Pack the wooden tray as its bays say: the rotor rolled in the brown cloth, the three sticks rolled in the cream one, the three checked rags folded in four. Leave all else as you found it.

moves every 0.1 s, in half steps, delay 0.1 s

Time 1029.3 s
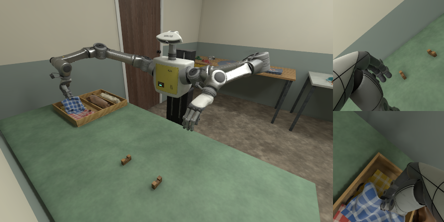C530 R326619504531593479424537554000t517543636i525555636m508558637r489551631e369546579 L532594394487598485564520574064t512489634i525409635m507409635r488409631e631539467

R504492501t505536483
R507484498t505536483
R509476495t505536483
R512474494t505536483
R512476494t505536483
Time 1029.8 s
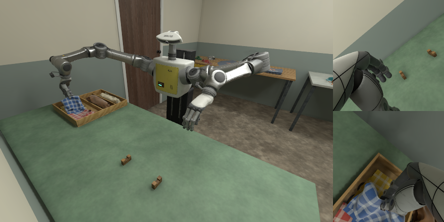C530 R327616504530593478424537554000t517543636i525555636m508558637r489551631e369545579 L532594394487598484564520574064t512489634i525409635m507409635r488409631e631539467

R511476496t505536483
R511474496t505536483
R511474496t505536483
R510476493t505536483
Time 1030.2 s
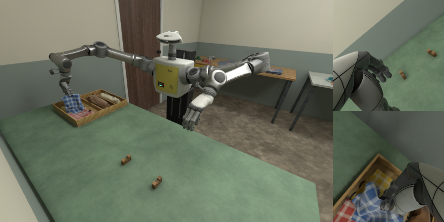C530 R329611502530593479424537554000t517543636i525555636m508558637r489551631e370543578 L532594394487598484564520574064t512489634i525409635m507409635r488409631e631539467

R510476493t505536483
R509480495t505536483
R506488499t505536483
Rt505536483
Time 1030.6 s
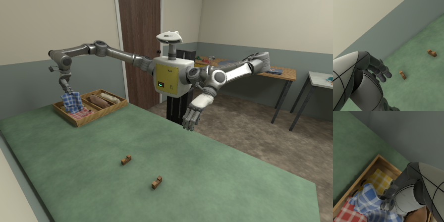C530 R331607501530593479424537554000t517543636i525555636m508558637r489551631e370541578 L532594394487598485564520574064t512489634i525409635m507409635r488409631e631539467

Rt505536483
Rt505536483
Rt505536483
Rt505536483
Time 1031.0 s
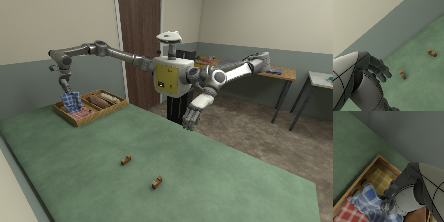C530 R331607501531593479424537554000t517543636i525555636m508558637r489551631e370541578 L532594394487598484564520574064t512489634i525409635m507409635r488409631e631539467

Rt505536483
Rt505536483
Rt505536483
R502496501t505536483
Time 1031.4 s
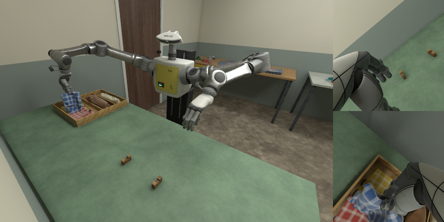C530 R331607501531593479424537554000t517543636i525555636m508558637r489551631e370541578 L532594394487598485564520574064t512489634i525409635m507409635r488409631e631539467

R503484500t505536483
R506472499t505536483
R507466498t505536483
R508466496t505536483
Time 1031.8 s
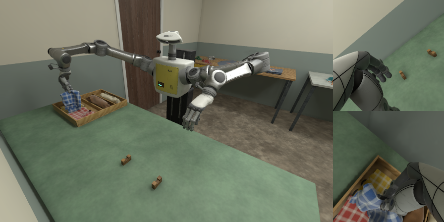C530 R332603500531593479424537554000t517543636i525555636m508558637r489551631e371540578 L532594394487598485564520574064t512489634i525409635m507409635r488409631e631539467

R512468494t505536483
R513472493t505536483
R515474491t505536483
R517476491t505536483
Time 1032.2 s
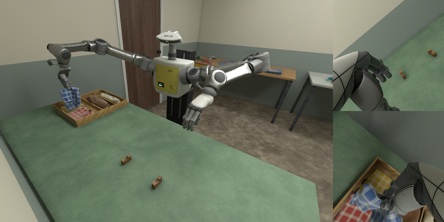C530 R334597498530593479424537554000t517543636i525555636m508558637r489551631e372538577 L532594394487598484564520574064t512489634i525409635m507409635r488409631e631539467

R519480489502500501500t505536483
R519482489t505536483
R523482487502500501500t505536483e508486483
R529484485500500503500t505536483
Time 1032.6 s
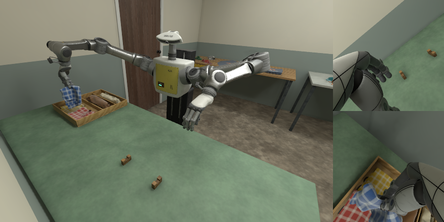C530 R338593496530593479424536554000t517543636i525555636m508558637r489551631e373536575 L532594394487598485564520574064t512489634i525409635m507409635r488409631e631539467

R535486481502500504500t505536483
R540486478t505536483
R544486476503500502500t505536483
R546488477503500502500t505536483
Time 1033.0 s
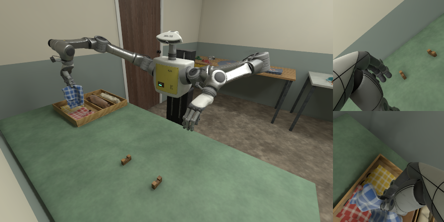C530 R345590491528594480423534555000t517543636i525555636m508558637r489551631e374533572 L532594394487598484564520574064t512489634i525409635m507409635r488409631e631539467

R547490475t505536483
R547492475502500501500t505536483
R544494476503500502500t505536483
R543498477503500502500t505536483
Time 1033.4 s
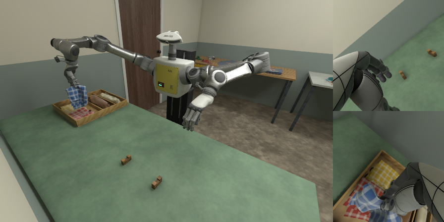C530 R355588486526595482423531555000t517543636i525555636m508558637r489551631e376531567 L532594394487598485564520574064t512489634i525409635m507409635r488409631e631539467

R543498477502500504500t505536483
R543498477t505536483
R543498480502500501500t505536483
R543498480502500501500t505536483e513490470
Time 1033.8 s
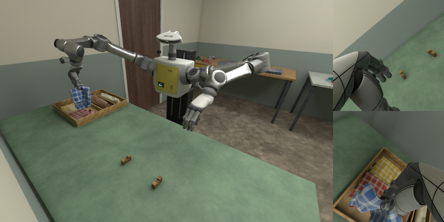C530 R364588480523596484422528556000t517543636i525555636m508558637r489551631e378529562 L532594393487598485564520574064t512489634i525409635m507409635r488409631e631539467

R543498480502500501500t505536483
R544498479503500502500t505536483
R546500480t505536483
R546500480500498503500t505536483
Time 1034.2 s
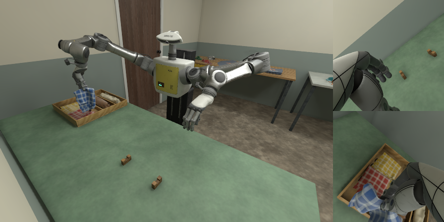C530 R373588475522597485422526556000t517543636i525555636m508558637r489551631e380527556 L533594393487598485564520574064t512489634i525409635m507409635r488409631e631539467

R545500481500498503500t505536483
R546500480503500502500t505536483
R547500481t505536483
R549500479500500503500t505536483
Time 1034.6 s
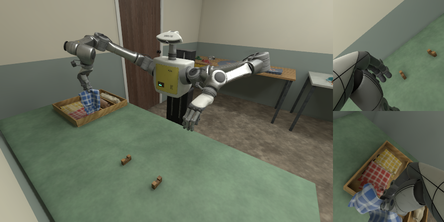C530 R383589471520597487421524556000t517543636i525555636m508558637r489551631e383526549 L533594394487598485564520574064t512489634i525409635m507409635r488409631e631539467

R546500480500500503500t505536483
R547500481502500501500t505536483
R547502481502500501500t505536483
R545502481502500504500t505536483
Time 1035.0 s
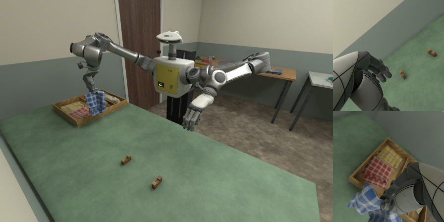C530 R393589466518598488420522557000t517543636i525555636m508558637r489551631e387526542 L533595393487598485564520574064t512489634i525409635m507409635r488409631e631539467

R527500491t505536483
R511500499500500500500t505536483
Rt505536483
Rt505536483
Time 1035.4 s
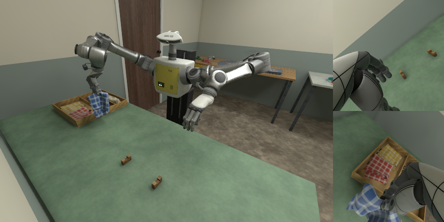C530 R398590464516598489420520557000t517543636i525555636m508558637r489551631e390525538 L533595393487598485564520574064t512489634i525409635m507409635r488409631e631539467

Rt505536483
Rt505536483
R499498504t505536483
Rt505536483e504496498
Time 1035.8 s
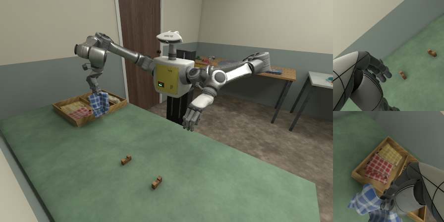C530 R398590464517598489420520557000t517543636i525555636m508558637r489551631e390526538 L533595393487598485564520574064t512489634i525409635m507409635r488409631e631539467

Rt505536483
Rt505536483
Rt505536483
Rt505536483
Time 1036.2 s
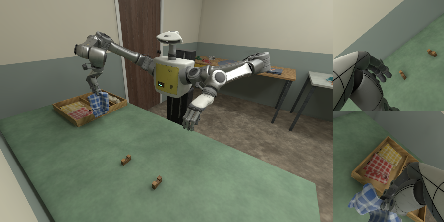C530 R398590464517598489420520557000t517543636i525555636m508558637r489551631e390525538 L533595393487598485564520574064t512489634i525409635m507409635r488409631e631539467

Rt505536483
Rt505536483
Rt505536483
Rt505536483
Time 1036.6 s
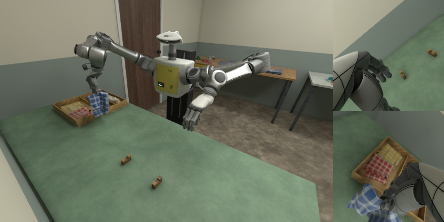C530 R398590464517598489420520557000t517543636i525555636m508558637r489551631e390525538 L533595393487598485564520574064t512489634i525409635m507409635r488409631e631539467

Rt505536483
Rt505536483
Rt505536483
Rt505536483
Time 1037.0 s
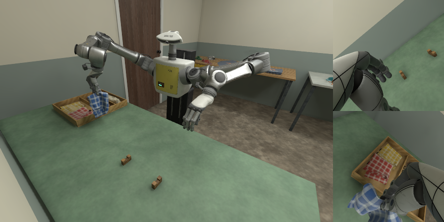C530 R398590464517598489420520557000t517543636i525555636m508558637r489551631e390525538 L533595393487598485564520574064t512489634i525409635m507409635r488409631e631539467

Rt505536483
Rt505536483
Rt505536483
Rt505536483
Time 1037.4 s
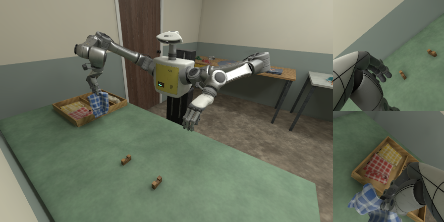C530 R398590464517598489420520557000t517543636i525555636m508558637r489551631e390525538 L533595393487598485564520574064t512489634i525409635m507409635r488409631e631539467

Rt505536483
Rt505536483
Rt505536483
Rt505536483
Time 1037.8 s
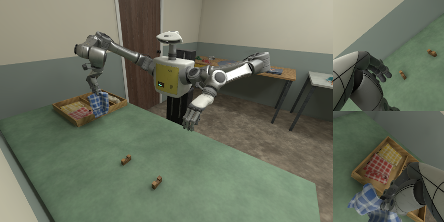C530 R398590464517598489420520557000t517543636i525555636m508558637r489551631e390525538 L533595393487598485564520574064t512489634i525409635m507409635r488409631e631539467

Rt505536483
Rt505536483
Rt505536483
R494498505498500499500t505536483
R479498511496500495500t505536483
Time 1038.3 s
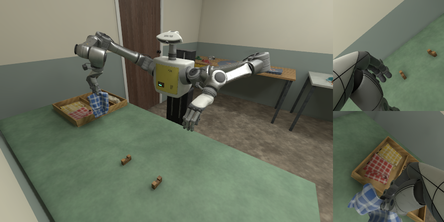C530 R398590464517598489420520557000t517543636i525555636m508558637r489551631e390525538 L533595393487598485564520574064t512489634i525409635m507409635r488409631e631539467

R463498519493500490500t505536483
R453498525491500488500t505536483
R452498523491500488500t505536483
R454498523491500488500t505536483
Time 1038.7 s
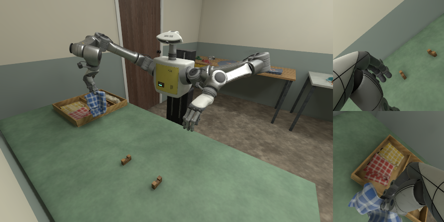C530 R392589467523596485422527556000t517543636i525555636m508558637r489551631e386526544 L532595393487598485564520574064t512489634i525409635m507409635r488409631e631539467

R457498523490500490500t505536483
R457498523490500490500t505536483
R457500523491500488500t505536483
R456500524490500487500t505536483
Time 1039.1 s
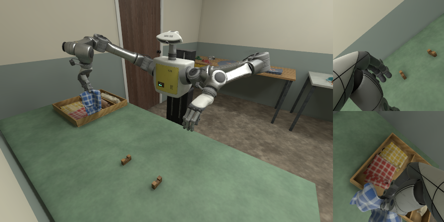C530 R383589470530593479424537554000t517543636i525555636m508558637r489551631e380529554 L533595393487598485564520574064t512489634i525409635m507409635r488409631e631539467

R458500525490500487500t505536483
R459500524491500488500t505536483
R460498525491500488500t505536483
R462500523491500488500t505536483
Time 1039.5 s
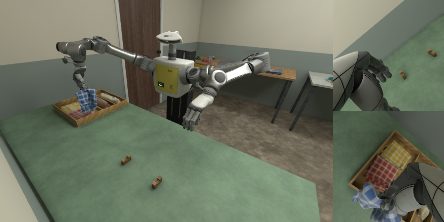C530 R374589475539588473428547551000t517543636i525556636m508558637r489551631e376533562 L532594394487598485564520574064t512489634i525409635m507409635r488409631e631539467

R460502525492500491500t505536483
R462502523492500491500t505536483e490510525
R463502525493500490500t505536483
R463504525493502490500t505536483
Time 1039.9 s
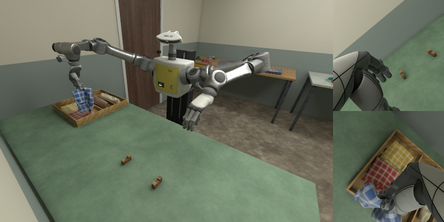C530 R366590479546583468432556548000t517543636i525556636m508558637r489551631e373536569 L532594393487598485564520574064t512489634i525409635m507409635r488409631e631539467

R463506525491502488500t505536483
R463506525490500490500t505536483
R464506523492500491500t505536483
R464506523492500491500t505536483
